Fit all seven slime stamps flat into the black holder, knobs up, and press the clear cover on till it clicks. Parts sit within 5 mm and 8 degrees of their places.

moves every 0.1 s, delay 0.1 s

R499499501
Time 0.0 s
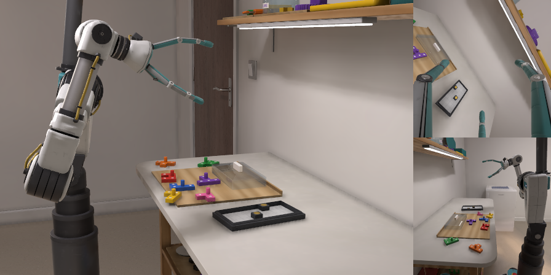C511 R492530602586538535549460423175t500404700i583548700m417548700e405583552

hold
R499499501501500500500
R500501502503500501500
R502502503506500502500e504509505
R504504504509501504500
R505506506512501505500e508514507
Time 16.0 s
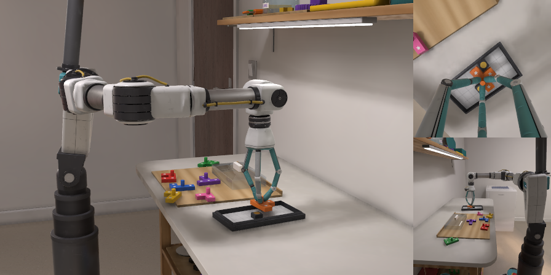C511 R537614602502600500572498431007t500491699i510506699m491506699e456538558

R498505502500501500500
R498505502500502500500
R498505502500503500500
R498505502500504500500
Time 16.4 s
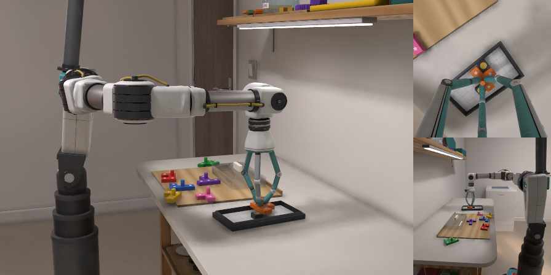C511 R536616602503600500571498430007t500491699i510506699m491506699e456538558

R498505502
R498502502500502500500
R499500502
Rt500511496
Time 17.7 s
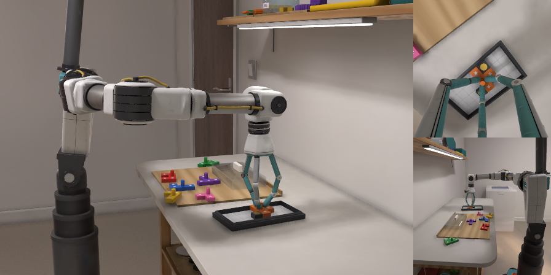C511 R536618602502600500568499427013t500488699i512507699m489507700e456539559

Ri503502500m496502500
Rt500496500i502501500
hold
Rt500499500
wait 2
R494487503499499497500
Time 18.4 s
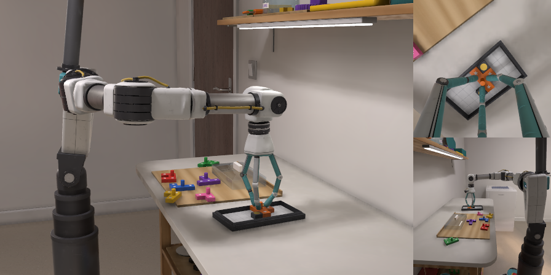C511 R536618602502600500568499427023t500482699i515509699m485509700e456539558

R487477507498497494500
R469474516495493487500
R452480524493489480500t500499500i501501500m498501500
R438486531492485479500
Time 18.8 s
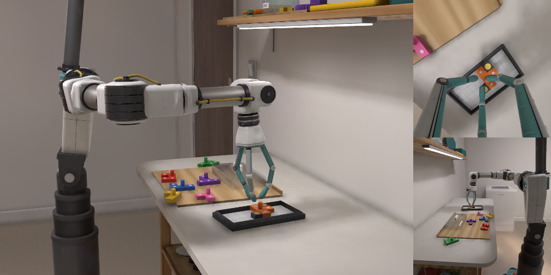C511 R531612605512599497571489430023t500482699i515509699m485509700e452538556

R432489535492483482500t500499500
R430491537494482490500i501500500
R430493538495482497500
R431493537497481506500
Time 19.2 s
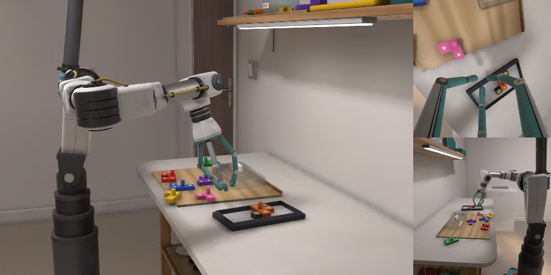C511 R510608616533594493579468448026t500481699i516510700m483510700e436540549

R433494537498481513500
R436496536500481520500
R439499535501482526500e523493508
R451506528502486524500e522495510
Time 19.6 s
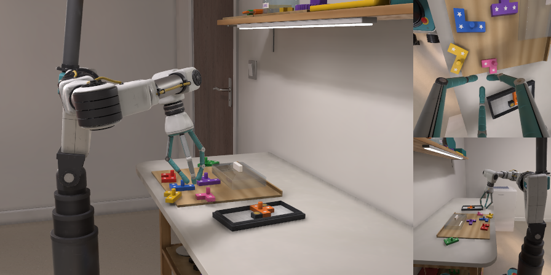C511 R486607629521598497592480468026t500481699i517510700m483510700e437539549

R468513520501490518500
R483515510501495510500
hold
hold
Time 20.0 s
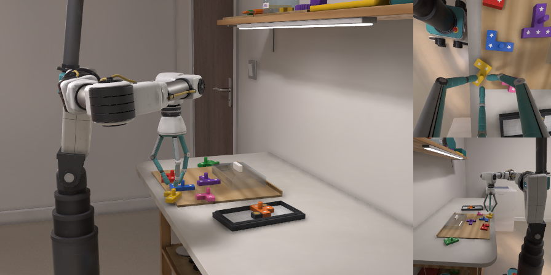C511 R474611635501600500598499478026t500481699i517510700m483510700e444538552

hold
hold
hold
R499505501
R500511501t500502500i497499500m503498500
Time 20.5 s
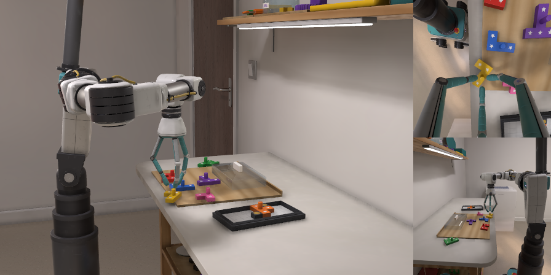C511 R474611635500600500598500478026t500481699i517510700m483510700e444539552

R500514501t500503499i496498498m505497498
R499513502t500508498i490494497m510494497
R499509502500500500500t500501500i499499500m501499500
R499506501t500504499i495497499m505497499
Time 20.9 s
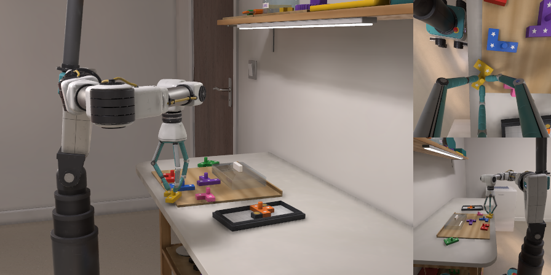C511 R474616635500600500598500478016t500485698i512507698m488507698e444540552

Rt500497502i504503502m495502502
Rt500498501i503502501
hold
Rt500505500i497498500m504498500
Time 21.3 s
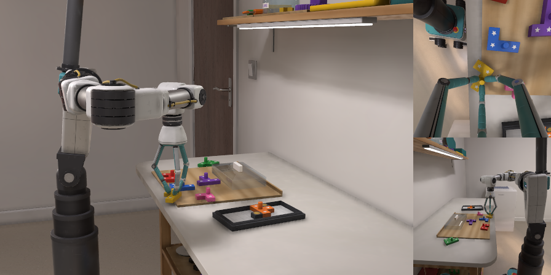C511 R474618635500600500598500478017t500484699i513508699m487507699e445540552

Rt500505500m505498500
Rt500505500m505498500
Rt500505500i497498500m504498500
Rt500501500i500499500m501499500
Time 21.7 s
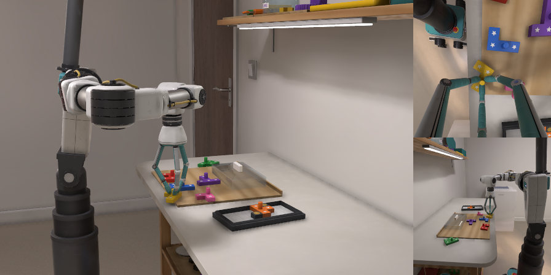C511 R474618635500600500598500478011t500489700i511506699m490506700e445540552

Rt500505498i493496498m507496497
Rt500510495i487492494m514492493
Rt500514494i482490492m518490492
Rm516490493
Rm516491493
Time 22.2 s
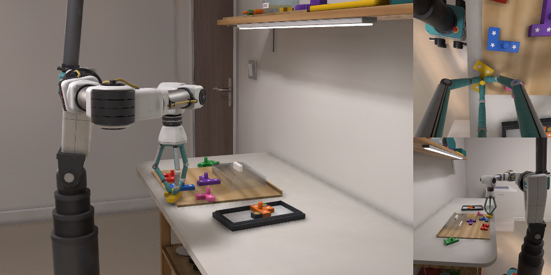C511 R474618635500600500598500478008t500490699i510506699m492505699e445540552

Rt500512496
hold
hold
R500486500500502500500
R503474497500507500500
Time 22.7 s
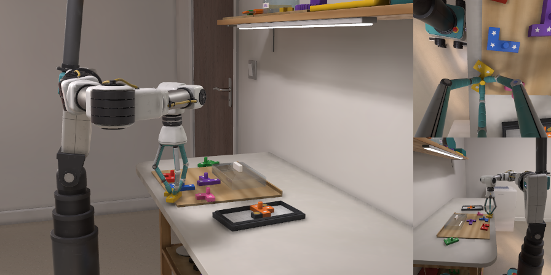C511 R474618635500600500598500478008t500491699i510506699m492505699e445540552

R512470486500522500500
R521477475499537500500
R528487466499549501500
R531493463499554501500
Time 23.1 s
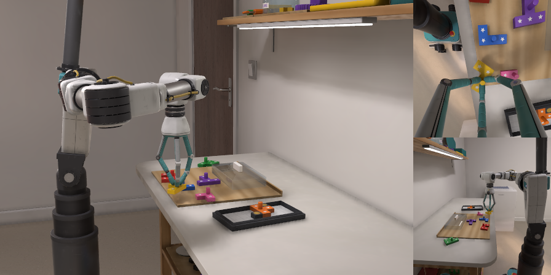C511 R478610631500600500591500458008t500491699i510506699m492505699e441539550

R532496462499555500500
R532498462499555499500
R532499462499555499500
R532499463499555499500
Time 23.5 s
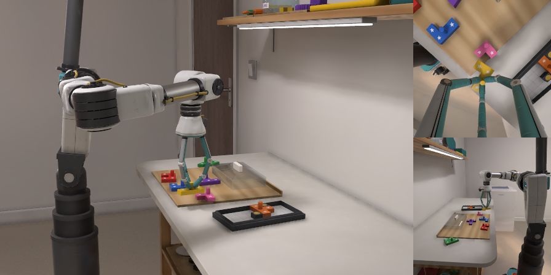C511 R489608618499600500546500411008t500491699i510506699m492505699e435541548

R532500462498555500500
R532500462498555499500
R532500462498555499500
R531500463498554499500e502498500
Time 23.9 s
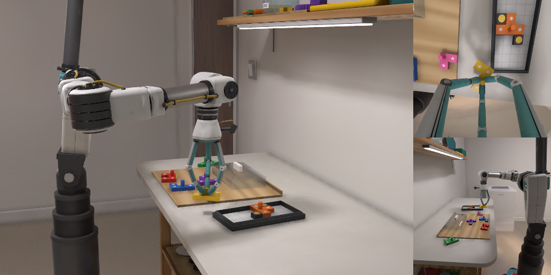C511 R500608604498600499482499402008t500491699i510506699m492505699e434541548

R530501464498553499500e505497501
R529503466498550499500i483489492m517492493e506497501
R523507473498540499500e506499502
R516510482499528499500
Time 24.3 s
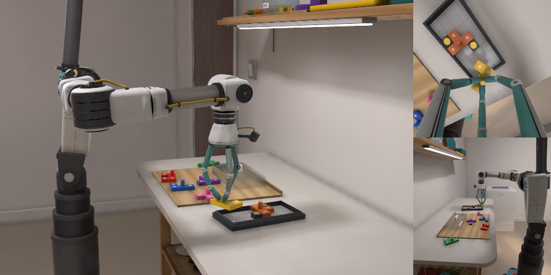C511 R511609591498600499426498432008t500491699i510506699m492505699e435540548

R508508491499515499500
hold
hold
hold
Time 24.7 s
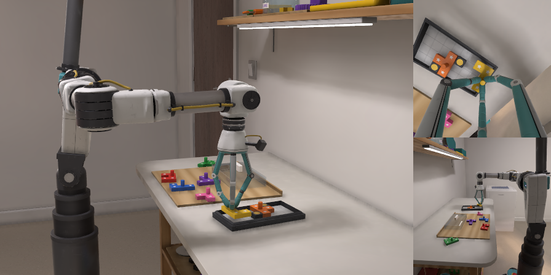C511 R516613586498600499412498453008t500491699i510506699m492505699e437540549

hold
R498499501
R498501502500502500500
R498502502
R498502502
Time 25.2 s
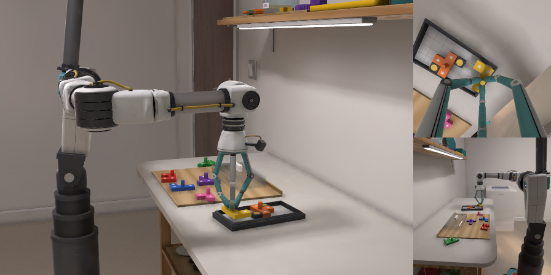C511 R516613586498600498411498454008t500491699i510506699m492505699e436540549

R499502502
R499503501t500511496i482490491m516491493
R499505501
R498506500
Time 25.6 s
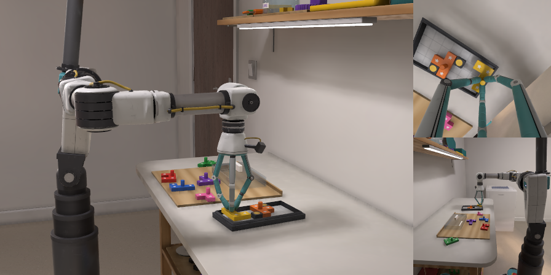C511 R516614587498600498411498455008t500490699i510506699m492505699e437541549

R498506500
R498505499500501500500
R498505499
R498504499
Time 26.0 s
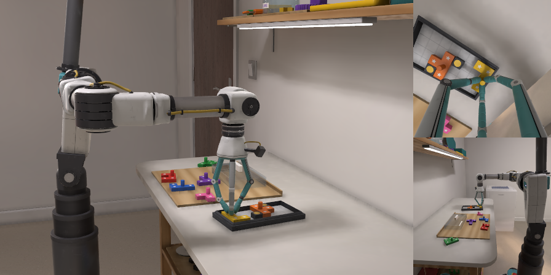C511 R516617586498600498411498455007t500490699i509506698m492505699e436541549

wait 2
Rt500508497i488493495m512494495
Rt500502499i496498499m503498499
Rt500499500i501500500m499500500
Rt500499500i501501500m499501500
Rt500498500i501501500m498501500
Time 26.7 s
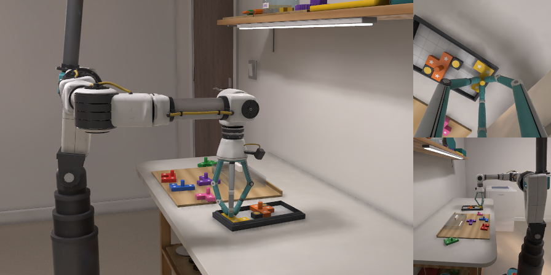C511 R515618586498600499410498456010t500489699i510506699m491505699e436541548

R499499501t500498500i502501500m498501500
Rt500496500i503502500m497502500
Rm496502500
Rt500497500m497502500
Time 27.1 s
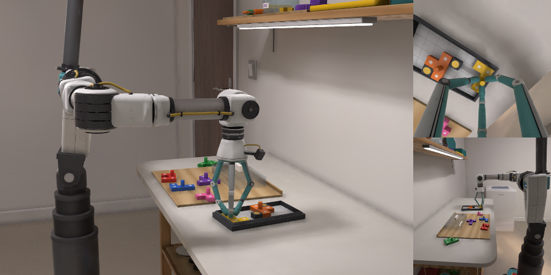C511 R515618586498600498410497456015t500486699i513508699m488507699e436541548

hold
Rt500498501i501500501
hold
Rm499501500
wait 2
R499485501
R497473505499500498500
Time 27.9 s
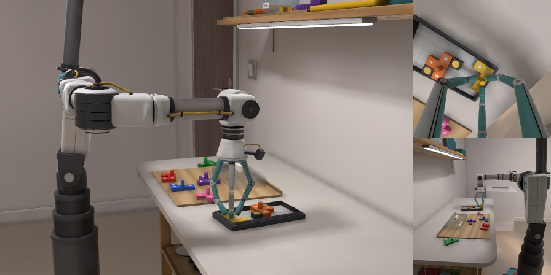C511 R515618586498600498410498456023t500482700i515509700m484509699e436541548

R487466523495499489500
R474471543491499479500t500499500i502501500m499500500
R464480560490498472500
R461489568493498472500
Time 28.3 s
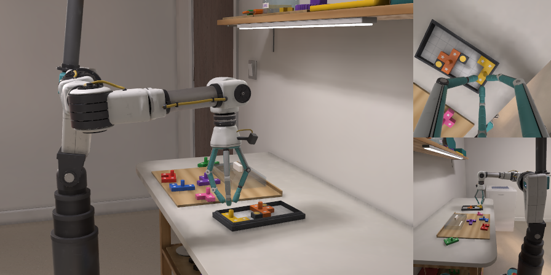C511 R513609591509599494411505455023t500482700i515509700m484509699e432541547

R462497571498497479500
R463500571503497488500
R464501570506497495500
R465501569508497500500e539488514
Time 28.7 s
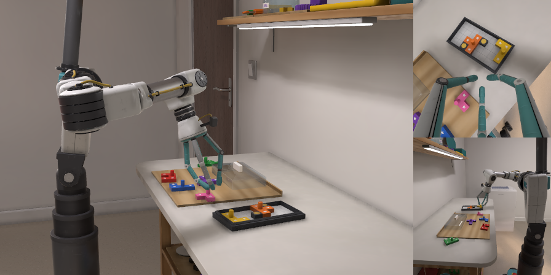C511 R502607615536593489417527452026t500481700i517510700m484509699e430541547

R466501569508497508500
R468500568508497515500
R470502568506498523500
R473504564503498527500
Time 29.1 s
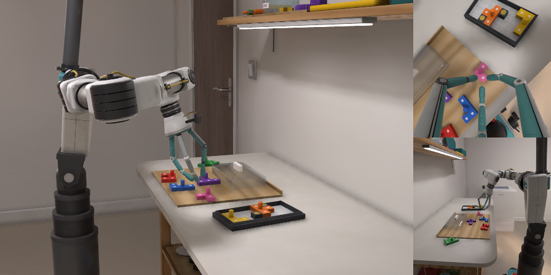C511 R490607639531595498417527451026t500481700i517510700m483509699e448536554

R480508552500499524500
R486511536499499518500
R492509519499500510500
hold
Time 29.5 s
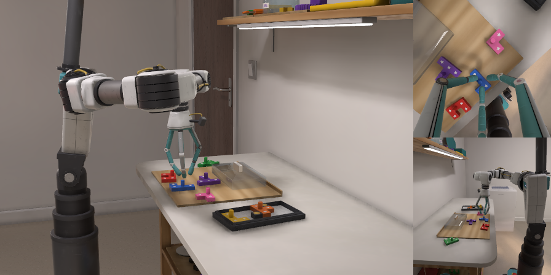C511 R481610658504600500413503451026t500481700i517510700m483509699e470533570

hold
R498499500
hold
hold
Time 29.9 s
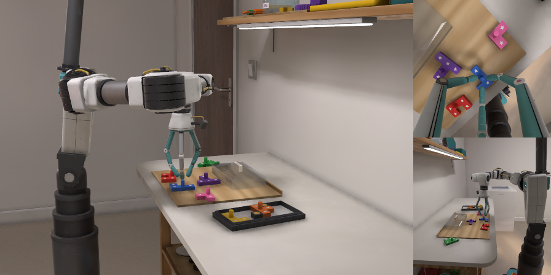C511 R480612660500600499413500451026t500481700i517510700m483509699e473534572

hold
R499505501e497500496
R499510501t500503500i497499500m502499500
R499513501t500504499i495497499m504498499
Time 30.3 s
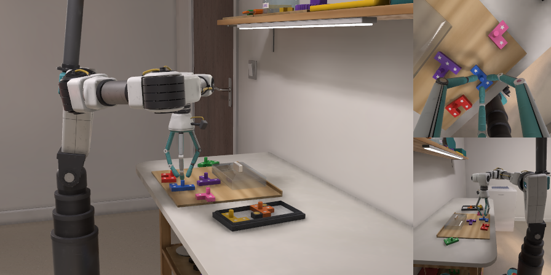C511 R479613659500600500413500451026t500481700i517510700m483509699e472534572

R499513501t500509497i490494496m510495497
R499510501t500502500i498499500m501499500
R499506501t500498501i502501501m498501501
Rt500496502i505503502
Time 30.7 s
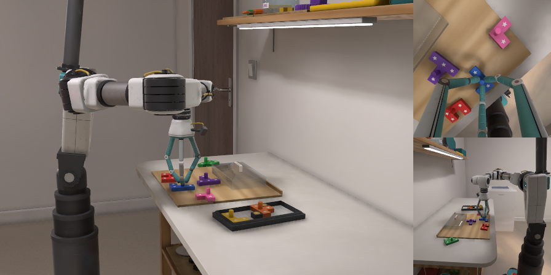C511 R479617659500600500413500450013t500487699i511506698m489506698e473536572

hold
Rt500499500i501501500
Rt500506499i496498500m504498500
hold
Rt500505500
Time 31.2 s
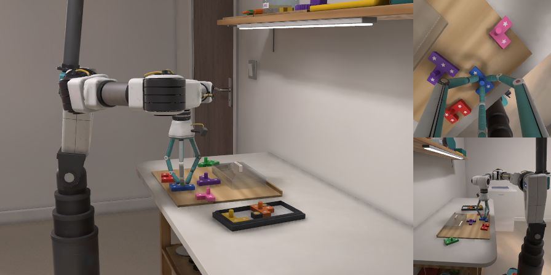C511 R480618659500600500413500450019t500485700i514508699m487508699e473536572

Rt500504500i496498500m504498500
Rt500499500i496497500m499500500
Rt500501500i499499500m500499500
Rt500506498i494496497m507496497
Rt500511496i489494495m514493495
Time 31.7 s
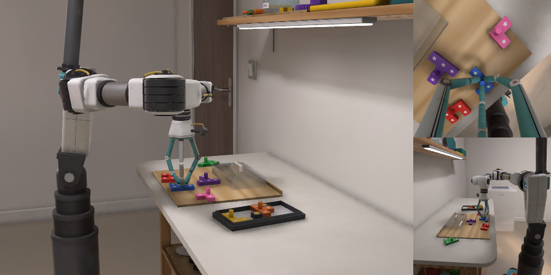C511 R480617659500600500413500450011t500489700i510506700m488506700e473536572

hold
Rm512493495
Ri489494495m512492495
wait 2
R499486501
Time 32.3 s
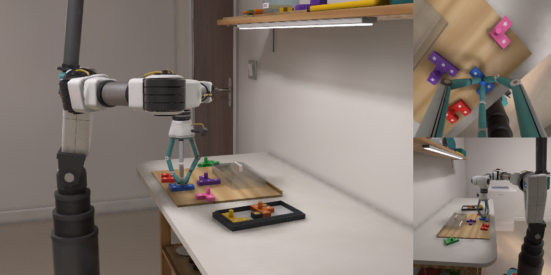C511 R480618659500600500413500450008t500491699i509505699m490506699e473536572

R502473498
R513466483500498500500
R526469465500497500500
R538477450500497500500
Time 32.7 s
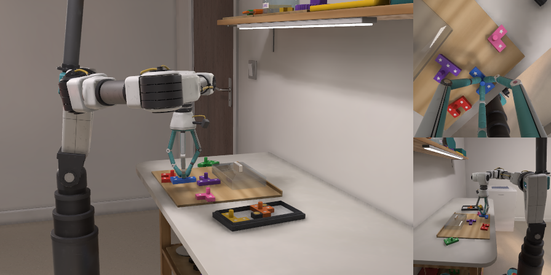C511 R482610657500600500414500449008t500491699i509505699m490506699e471534571

R544485443500496500500e458504467
R546492440500496501500e463505474
R546495440500496500500
R546497440499496500500i488494495m513492494
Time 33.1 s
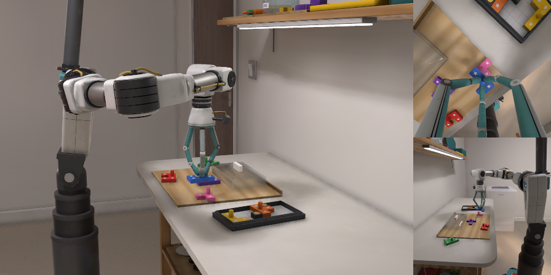C511 R498605637499600501416500446008t500491699i509505699m490506699e457535559

R546498441499496499500t500510497i486493495m515491494
R547498441499495500500t500511496i484492493m517490492
R546498441499496500500
R546499440499496499500t500512496m517489492
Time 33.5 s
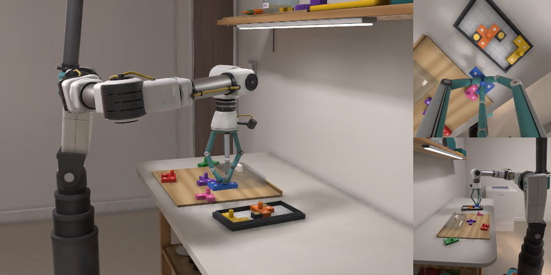C511 R514604616498600501419499441008t500491699i509505699m490506699e450537555

R545501441499496499500e502499501
R544504442499496499500
R541508448499496499500
R529516463499497499500
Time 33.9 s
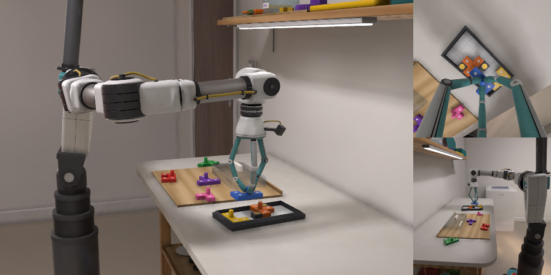C511 R530605595498600501422499438008t500491699i509505699m490506699e451537555

R515522480
R504518494
R500509500
hold
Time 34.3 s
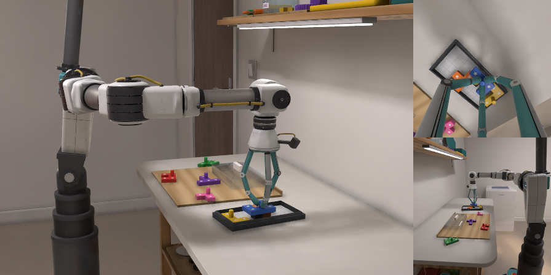C511 R536612587498600500423499436008t500491699i509505699m490506699e453538556

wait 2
R499499501
R499500501500499500500
R499502501500498501500
R499503501
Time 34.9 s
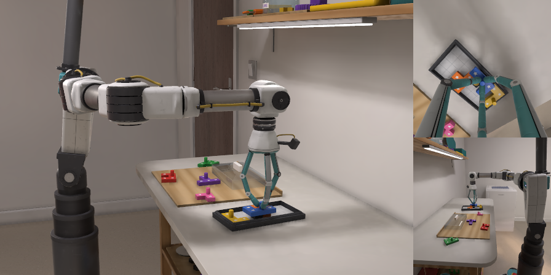C511 R536613588499600500423499436008t500491699i509505699m490506699e453539556

R499505501
R499505501
R499505501
R499505501
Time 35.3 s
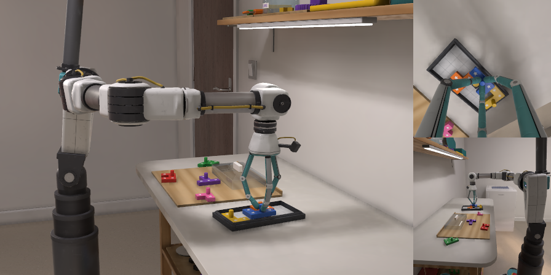C511 R536615587498600500424498435008t500491699i509505699m490506699e454539557

R499506501
R499505501
R499503501
hold
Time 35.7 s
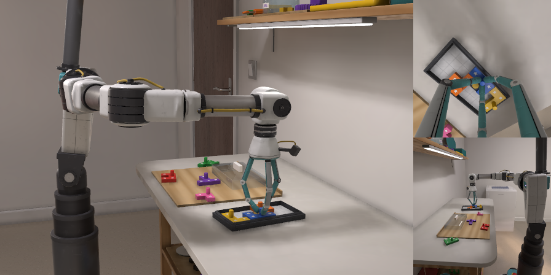C511 R536617587498600500424498435008t500491699i509505699m490506699e454540557

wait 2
Rt500506498i491495497m510494496
Rt500501500i499500500m501499500
Rt500499500i501500500m499500500
Rt500499500i501501500m499501500
Rt500498500i501501500m498501500
Rt500498500i502501500m498501500
Rt500494500i504502500m496502500
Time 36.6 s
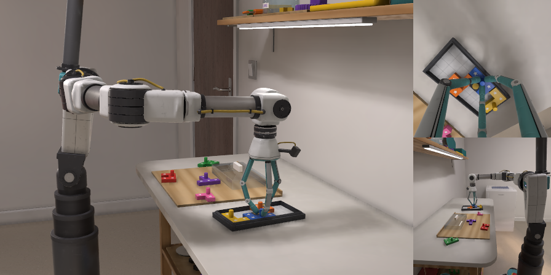C511 R536618587498600500424498435013t500488699i511507699m488507699e454540557

hold
Rm498501500
Ri502501500
Rt500499500
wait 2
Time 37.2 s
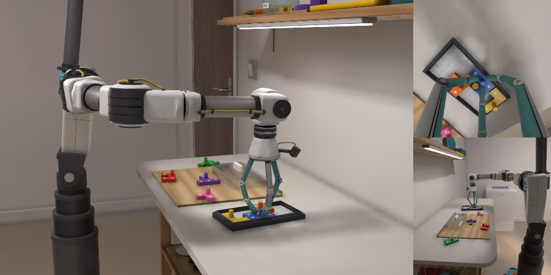C511 R536618588498600500424498435023t500482699i516509699m485509699e454540557

R499487501
R496477504499501498500
R484471520497502490500
R470475537495503482500t500499500i501501500m498501500
R458483551494503479500
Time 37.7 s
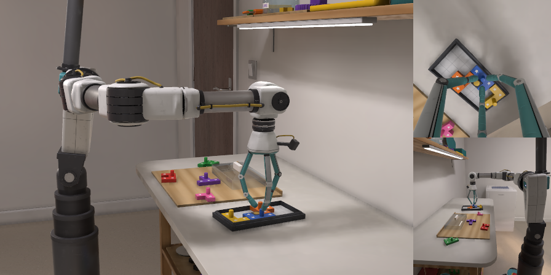C511 R535612589501600499424500435023t500482699i516509699m485509699e452539556

R455489557496503481500m499501500
R456496559500503488500
R457498558503504495500e498497498
R458499557505504502500
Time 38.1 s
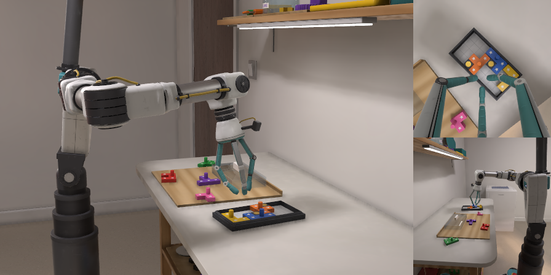C511 R523608607524597493423514438026t500481699i517510699m483510699e441539551

R460499557506504508500
R463500555506503515500
R466502551505503519500
R475507540503503517500
